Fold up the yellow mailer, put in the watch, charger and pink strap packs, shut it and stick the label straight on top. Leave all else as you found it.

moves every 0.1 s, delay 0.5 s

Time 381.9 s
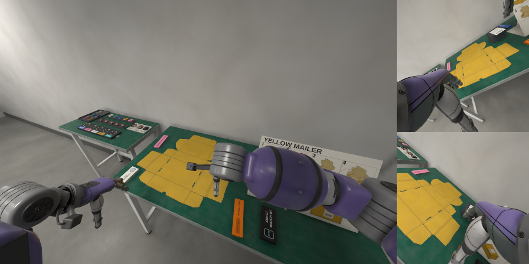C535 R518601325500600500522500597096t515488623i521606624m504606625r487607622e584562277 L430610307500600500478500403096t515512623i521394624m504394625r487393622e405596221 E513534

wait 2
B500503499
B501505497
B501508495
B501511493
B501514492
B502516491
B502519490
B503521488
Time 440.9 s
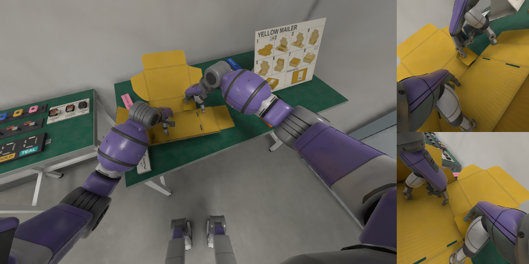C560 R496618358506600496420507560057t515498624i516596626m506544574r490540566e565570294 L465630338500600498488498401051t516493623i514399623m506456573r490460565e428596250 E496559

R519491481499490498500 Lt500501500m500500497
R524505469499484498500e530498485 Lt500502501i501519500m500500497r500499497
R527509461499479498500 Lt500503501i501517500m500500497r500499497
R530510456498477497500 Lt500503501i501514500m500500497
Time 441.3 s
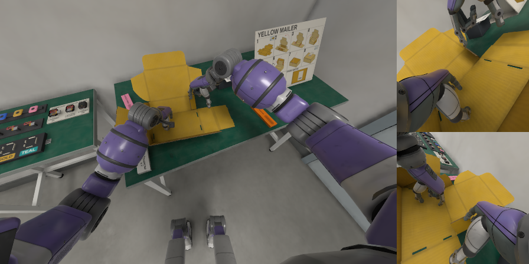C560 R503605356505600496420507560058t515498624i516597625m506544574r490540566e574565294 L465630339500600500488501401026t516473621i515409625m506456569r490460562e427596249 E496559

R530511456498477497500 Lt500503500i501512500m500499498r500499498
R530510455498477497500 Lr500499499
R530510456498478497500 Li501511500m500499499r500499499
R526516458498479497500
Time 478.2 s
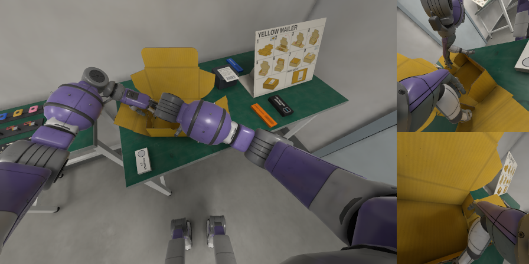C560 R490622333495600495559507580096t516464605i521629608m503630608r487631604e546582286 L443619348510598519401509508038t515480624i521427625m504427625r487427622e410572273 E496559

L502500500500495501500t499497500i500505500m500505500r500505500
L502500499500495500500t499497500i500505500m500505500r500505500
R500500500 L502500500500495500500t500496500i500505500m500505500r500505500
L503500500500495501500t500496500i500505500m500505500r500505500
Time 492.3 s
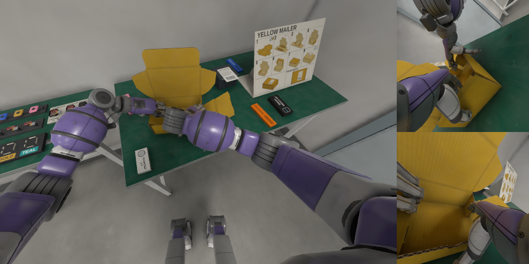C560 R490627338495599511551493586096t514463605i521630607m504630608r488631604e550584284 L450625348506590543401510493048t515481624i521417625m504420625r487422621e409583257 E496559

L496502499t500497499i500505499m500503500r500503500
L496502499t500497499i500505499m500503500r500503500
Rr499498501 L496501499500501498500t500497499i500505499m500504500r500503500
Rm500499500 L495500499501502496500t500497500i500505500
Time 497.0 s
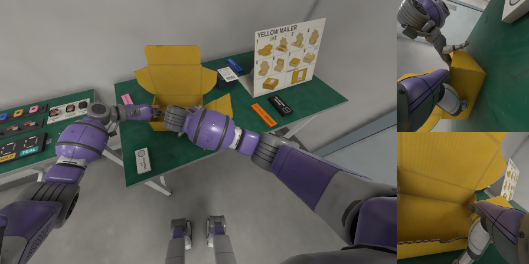C560 R490627339493599508552497585096t516464607i521629607m504630608r487631604e550584285 L446626353522571567403521510004t517459622i521440625m504439626r488436622e412587254 E496559

Ri499501500m500501500 L500515500t500487495i499509497m500507497
Rm500500501 Li499509497
L500511499505500502500
L501505499506499503500t501486495i499510497
R499501501i500499500 L501501500506498503500t500493497i500505498m500504498r500501500
L501498500505498503500t500501500i500501500m500501500r500501500
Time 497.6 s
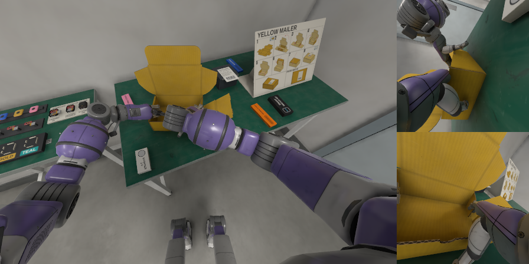C560 R489627339493599508552497585096t516464607i521630607m504631607r487631604e550584285 L446626353522571567403521510005t517459622i521440624m504439626r488436621e412587254 E496559

L502497501504497503500i500500499m500499500r500499500
Rr501500501 L502498501504496503500t500501500i500499500r500499500
L501499500503497503500i500500499
L501500499501498502500t500500499i500499500m500499500r500499500
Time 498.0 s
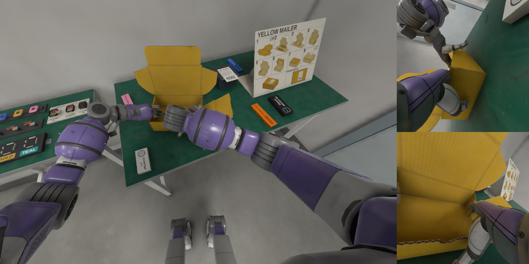C560 R490627339493599508552496585096t516464607i521630607m504631608r487631604e550584284 L446626352519571568402518508005t517459622i521440625m504438626r488436622e412588252 E496559

Rm501500500 L501500499500498502500t500503500i500496500m500496499r500496500
L501500500500498502500t500504500r500497500
Li500498500m500497500
Lt499505501i500499500m500498500
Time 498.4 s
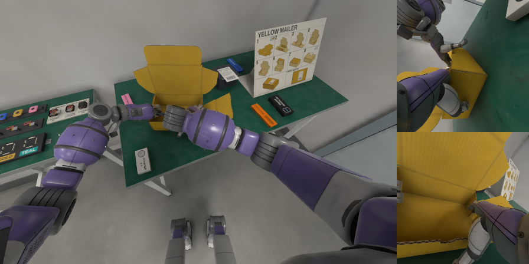C560 R489627339493599508552496585096t516464607i521629607m504631608r488631604e550584284 L447625353513570571401514505009t517462622i521438625m504437626r488435622e411588250 E496559

Ri500501500 Lt499506502i500499501
Lt499506502
Lt499505501
Lt499503501i500499500
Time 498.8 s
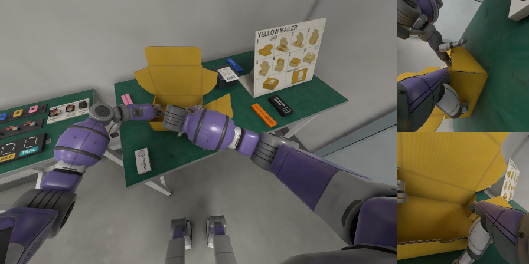C560 R489627339493599508552497585096t516464607i521629607m504630608r488631605e550584284 L447625353510570571401511503016t517465622i521435625m504434625r488432622e411588249 E496559

hold
L500501499
hold
hold
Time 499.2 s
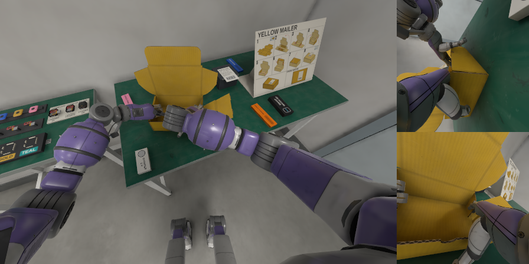C560 R490627339493599508552497585096t516464607i521630607m504630608r488631605e550584284 L447625353510570571401511503024t515472624i521434626m504432625r488432622e411588249 E496559

hold
L500501502500500502500t500497500i500501500m500501500r500502500
L500501505499501504500t501490498i500505499m500503500r500504500
L501502507499503506500t500497500i500504500m500505500r500504500
L502502508499503506500t501490497i500506499m500503499r500505500
L502503509499503507500t499502501i500500501m500502500r500502500
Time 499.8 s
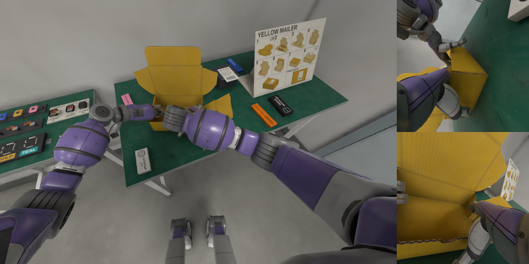C560 R490627339493599508552497585096t516464607i521630607m504630608r488631605e550584284 L447625352510570571401511503026t515473625i521433625m504432625r488432622e411588249 E496559

R500500500 L502503509499503508500t499498500i500504500m500505500r500505500
R501497499497496502500i500499500 L502506506499502510500t499501501m500504500
R501493499494492503500 L502508502500500511500t500499500i500502500m500501500
R502490498493491503500e514493506 L501506501500500508500t502488496i499507498m500502499r500504500
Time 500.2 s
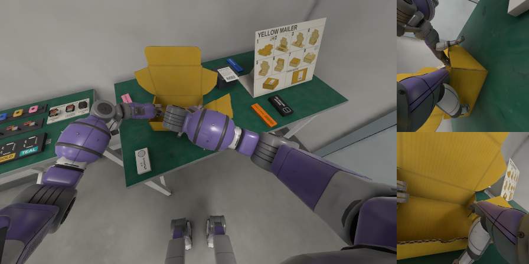C560 R490627339493599508552497585096t516464607i521630607m504630608r488631605e550584284 L447626355507571570400504506015t516467624i521437625m504436625r488437622e411587253 E496559

R502488498494492503500i500501500 Lt503476490i499514494m501505497
R501485497496495502500m500499499 Lt504471486i499518492m501508496
R500483496497497501500 Lt503473487i499516493
R500481493499496501500 Lt503473487i499517493m500505498
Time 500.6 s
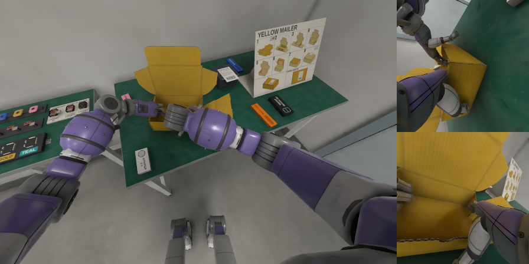C560 R490626338490599504547501588096t516464607i521629607m504631608r488631605e552583285 L447627357499572569401491508010t515465624i521440625m504440625r488441622e412585257 E496559

R501480492500495500500
R500479491501493500500m500501501 Lt503475489i500516494
R499481491501492499500 Lt503478491i500515495m500504499
R500488494 Lt502481492i500513495m500503499
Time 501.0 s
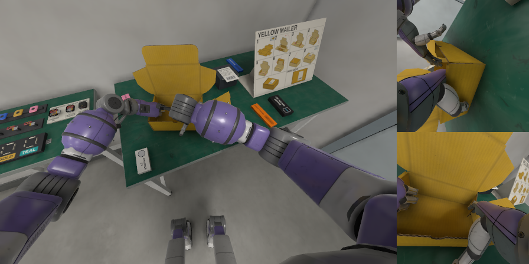C560 R490620336487599497540508591096t516464607i521630607m504630608r488631605e556581287 L447628358497573569401488508004t515461623i521442625m505443623r488444622e412585258 E496559

R500496498500498499500 Lt502484494i500510496m500502499
R500500500 Lt501489496i500508497m500501500
Lt501491497i500506498m500499500
Lt501492497
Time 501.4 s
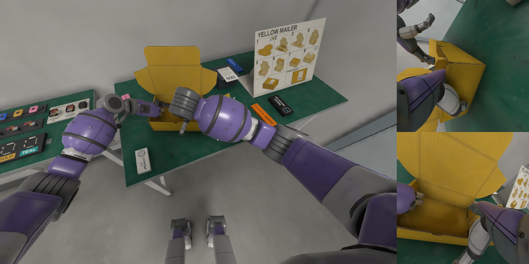C560 R490611332488599497530507595096t516464607i521630607m504631608r488631605e559579288 L447627358496573568401488508004t515462623i521442625m504443624r488444622e412585258 E496559

hold
Ri500499501 Lm500501500
Rt500504505i500494506m500496503r500499501 Lt500491497i500507498r500501500
Rt502511510i500487511m500489509r500493506
Rt499520514i500481514m500486512r500485512
Rt502519511i500482511m500485511r499482513
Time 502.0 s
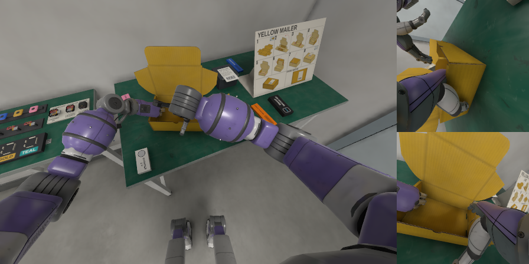C560 R490611332488599496529507595096t516464607i521630607m504631608r488631605e559579288 L447627358496573569401488508006t515463623i521442625m504442624r488444622e412585258 E496559

Ri500487507m500487508r499488509
Rt501506503m500490505r500490506
Rt498502501m500494503r500494503
Rt498501500
R505498501501497500500 L499503499t502481493i499512495m500504498
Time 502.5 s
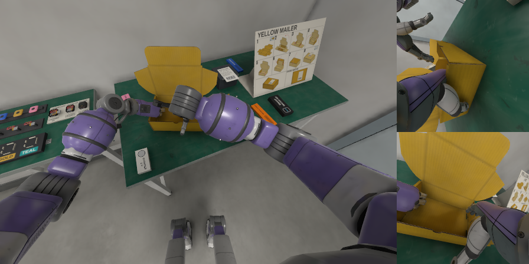C560 R490611332488599496530507595096t516478619i521616620m504619618r488621613e559579288 L447627358496573569401488508006t515463623i521442625m504442624r488445622e412585258 E496559

R514494503502492500500r500499500e522493502 L499503498501500500500t504469485i498519491m500508496
R527490506503485499500 L499503497501499500500t504467483i498521490r500501499
R538486508504479498500 L499503495500498500500t504468484m501508497r501507497
R546483509505474497500 L499503492500497499500t504470485i499520491
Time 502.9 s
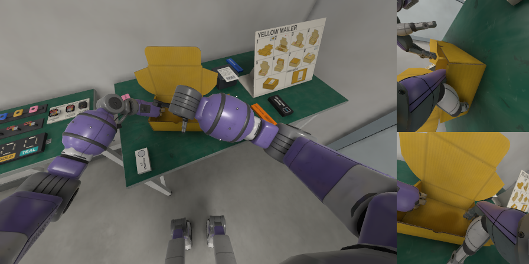C560 R490611332488599496530507595096t516488623i521604625m504607625r487608621e559579288 L447627358497573569401488508006t515463623i521442625m504442624r488445622e412585258 E496559

R550481509506472497500 L498504489500496500500t501471486i494517493m501506498r500504498
R550481509506472497500e563466480 L498504489500495500500t501475489i495514494m500504498r500503499
R551481510506471497500 L499503490500495500500t502479491i500513495m500503498
R551485510505473500500t500509502i500495501m500494500r500495500 L499503492500496500500t502482493i498511496m500503499r501503499
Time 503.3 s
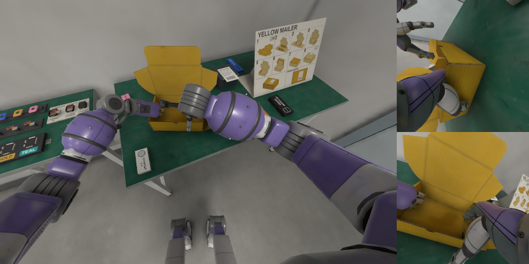C560 R500607334490600498511503599096t515488623i521604625m504607625r487607622e573575287 L447627357495572569401488506003t517462623i526443625m504444623r488445621e412585257 E496559

R551489510504477506500i500495501m500490500 L499503493500497500500t502484494i499510496m500503499
R549496510502484513500i500497500m500495500r500495500 L499503495t501492497i500505498m500501499r500502499
R545503511500491520500i500502499m500495500r500495500 Lt501500500i501500500m500501500r499500500
R540506512499496522500i500504498r500495500 Lt501500500m500500499
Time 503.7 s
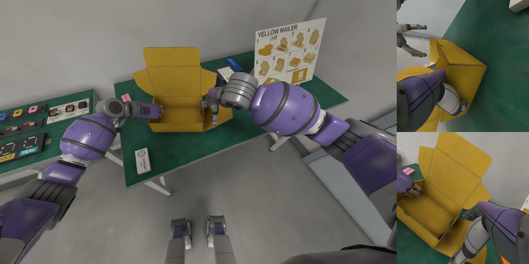C560 R518600337494600503476495597096t515488623i521604625m504607625r487607621e598562279 L447627354491572569401488500004t515462623i522443625m504444624r487445622e411587252 E496559

R531506510499499519500i500505498e509499482 Lt500499500m500501500
R520504507500500513500t500511501i500502499m500498500 Lm500501500r501500500e497498498
Rt500501500i500507498m500499500 L499502498
Ri500504498
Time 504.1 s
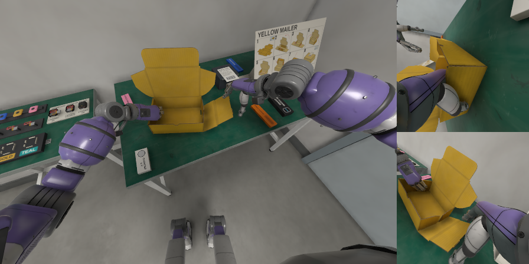C560 R538597341482598505449486585086t516496624i521595627m504599625r487601621e614550265 L447627353489572569401488497006t514463624i521442625m504443624r487445622e410587251 E496559

Ri500505498m500501500 Lt501497499m500500499
hold
Li499502499
Rt500499500 Lt501496499m500501500
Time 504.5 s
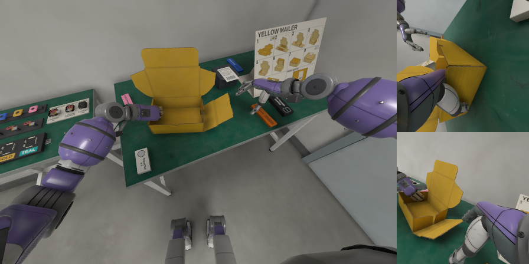C560 R549599345460591504452475584078t515502625i521594627m504596625r487597621e617549260 L447628352489572568401488497008t514465624i522441625m504443624r487445622e410587251 E496559

R500500499t500505501i500505499m500498500 Lt501498500m500498502r500501499
Rt500521501i500497501m500494500 Lt502492498i500504499m500499501r500502499
R500500499t501535498i500488502m500490500 Lt502486495i500508497m500501499
Rt500493499i500505499m500502500 Lt502485495m500503499
Ri501508497 Lt502488496i499508498m500502499
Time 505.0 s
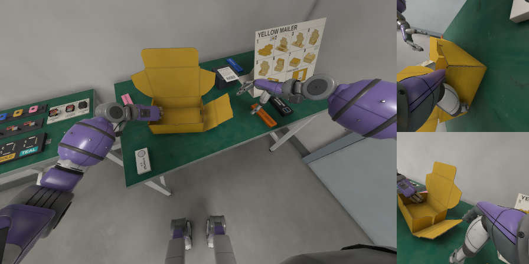C560 R548599345460591504452475584083t515498625i521595627m504596625r487597621e617550260 L447628352489572568401488497007t514464624i521441625m504442624r488444622e410587251 E496559

Li499507498
R500502500i500500499 Lt502490497m500501500
R499507499t500506500i500498501m500498500 Lt501492497i500505498m501500500
R497515497500501501500t500519501i499492502m500494500 Lt501493498i500504499
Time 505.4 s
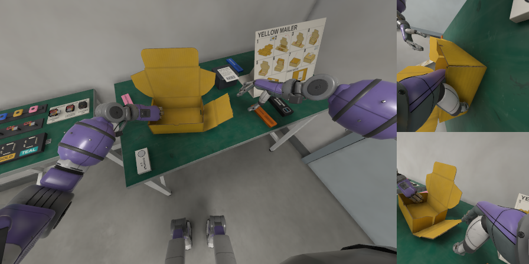C560 R548599344460591504452475584064t515514626i521593628m504592626r487597621e617549260 L446628352489572568401488497006t514463624i521442625m504442624r487445622e410587251 E496559

R496527495500502501500t500498500i500499500m500501500 Lt501495499i500503499m500499500
R493534494500503500500t500492499
R485528494500503499500m500504500 Lr500501500
R477513495i500501499 Lt501496498i500503499
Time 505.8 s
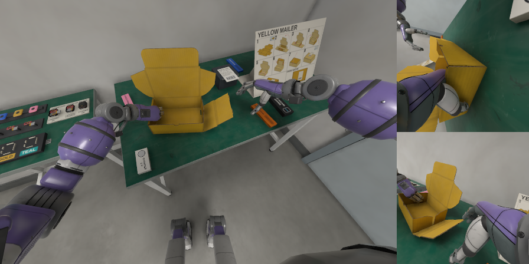C560 R548600344460591504452475584082t515499625i521597626m504596625r487597621e617550260 L447628352489572568401488497006t514463624i521442625m504442624r487445622e410587251 E496559

R469494497504498498500 Lt501496499i500502499
R466482499508494497500 Lt500497499
R462478501511490495500 Lt501494498i500504499r500502499
R460480502512488494500 Lt501490497i500506499m500501500
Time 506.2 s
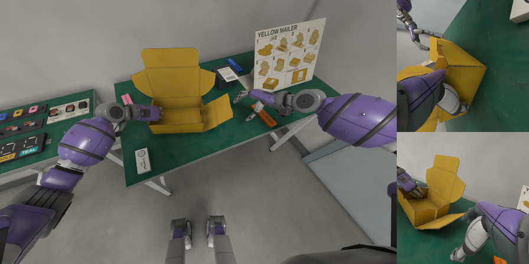C560 R544612342460591506456475586083t515498624i521596626m504596625r487597621e615555259 L446628352489572568401488497007t514464624i521442625m504441625r487445622e409587251 E496559

R461484502511487493500 Li500506498
R463489502511485493500e484505522 Lt501490497m500502500
R465497505514481494500 Lt501492497i499505498
R466505507516476494500i501500500m500499500r500499500 Lt500494498i499504499m500500499
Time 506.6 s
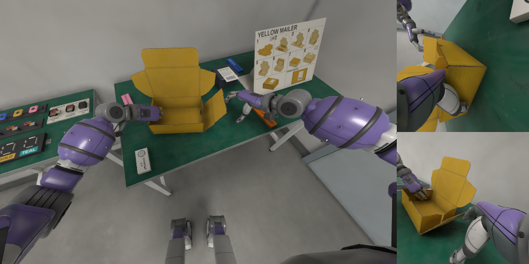C560 R532606342463592511448469580083t515498624i521596625m504596625r487597621e612558263 L446628352489572568401488497007t514464624i521442625m504441625r487445622e410587251 E496559

R469512509517474495500 Lm500499500
R472516510517474495500t500502500i501499500m500498500r500498500 Lt500495499i500503499r501501500
R477521510517474496500t500505501i501498500m500499500 Lt500493498i500504499
R480524510516474496500t500502500m500499500r500498500 Lm500501500
